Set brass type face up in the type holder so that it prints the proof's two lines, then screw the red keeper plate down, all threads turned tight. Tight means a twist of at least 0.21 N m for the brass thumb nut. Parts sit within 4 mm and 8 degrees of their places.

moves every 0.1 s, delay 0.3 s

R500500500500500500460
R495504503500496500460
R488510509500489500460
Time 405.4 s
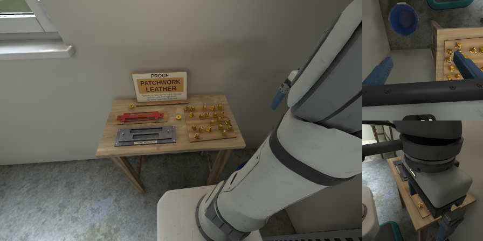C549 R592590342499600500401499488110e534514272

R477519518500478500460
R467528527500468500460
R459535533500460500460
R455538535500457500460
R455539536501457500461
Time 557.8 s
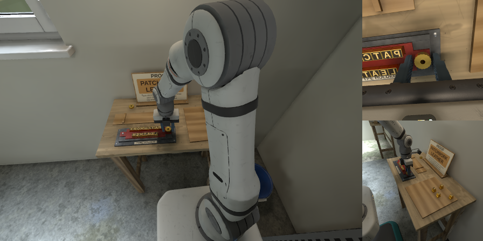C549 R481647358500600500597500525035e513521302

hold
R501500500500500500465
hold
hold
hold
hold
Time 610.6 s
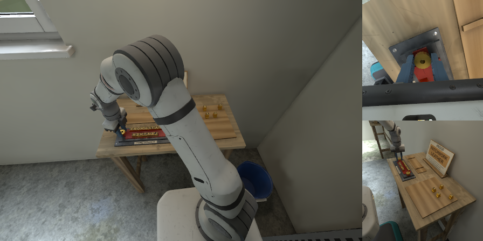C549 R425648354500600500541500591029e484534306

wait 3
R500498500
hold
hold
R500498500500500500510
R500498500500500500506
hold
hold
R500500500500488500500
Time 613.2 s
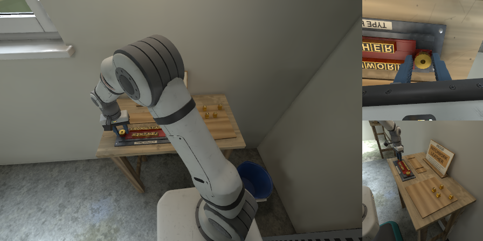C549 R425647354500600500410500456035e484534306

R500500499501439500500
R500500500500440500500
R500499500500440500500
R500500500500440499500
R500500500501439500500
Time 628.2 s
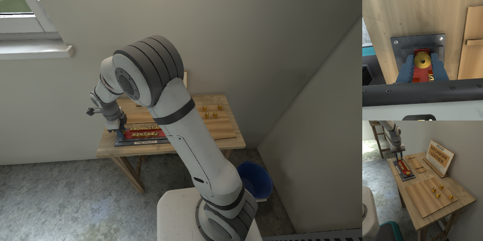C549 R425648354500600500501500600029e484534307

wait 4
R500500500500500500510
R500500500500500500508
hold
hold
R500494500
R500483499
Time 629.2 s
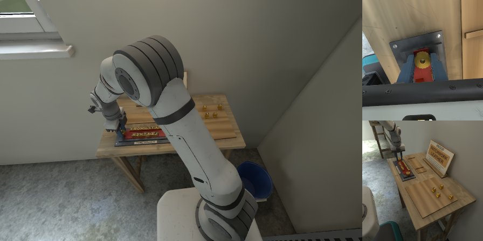C549 R425648354500600500506500600035e484534307

R502466498
R504450496
R508439494
R512435491
R513442490
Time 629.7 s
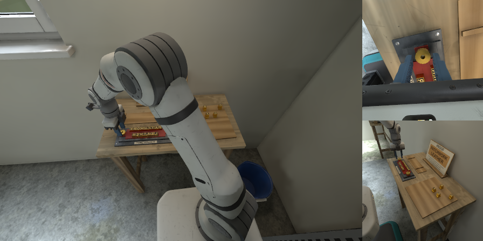C549 R426639353500600500506500600036e488530303

R511455491
R506473494
hold
R501498500
hold
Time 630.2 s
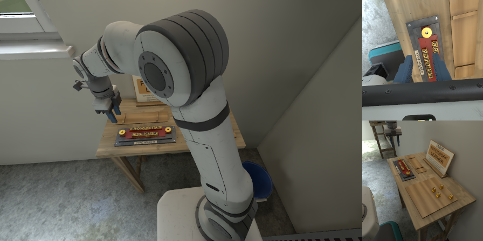C549 R431612349500600500505500600036e500522294

hold
hold
hold
hold
hold
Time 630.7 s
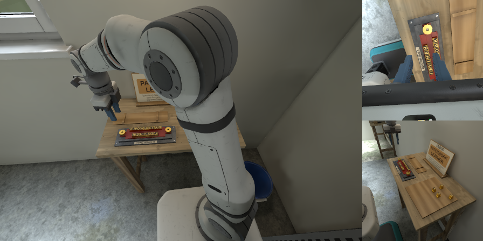C549 R431610349500600500505500600036e500522294

hold
hold
hold
hold
hold
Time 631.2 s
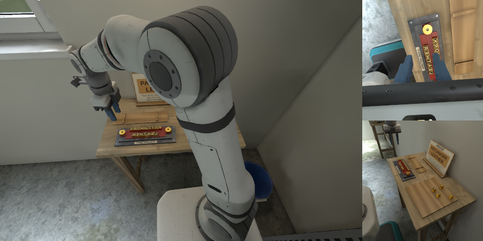C549 R431610349500600500505500600036e500522294

done
